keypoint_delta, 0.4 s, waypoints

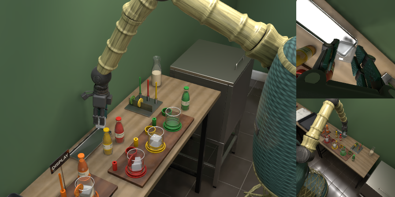R -219 1005 1294, -10 100 2, 12 -1 99, 41. Base. Camera 1946, 0 57 82, 100 0 0

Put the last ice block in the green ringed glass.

R557434509503500507500501488 B500500500
